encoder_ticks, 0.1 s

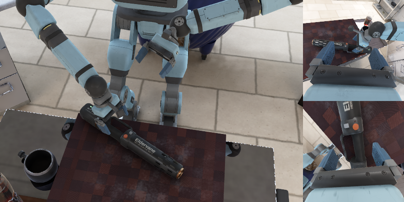R joints 95 14 -113 71 -70 51 -12, 725 -11 1048, 13 34 -93, 89 -46 -4, 94. L joints 116 41 -115 120 -147 40 -91, 618 107 1259, 78 -46 -42, -49 -87 6, 94. Torso joints 387. Camera 1430 231 2135, -60 -9 -79, -16 99 1
3132,2204,761,2852,1247,2623,1914,94,3364,2520,737,3414,381,2504,1008,94,387

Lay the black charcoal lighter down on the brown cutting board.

3171,2226,763,2918,1243,2632,1956,94,3364,2519,737,3413,382,2504,1007,94,387
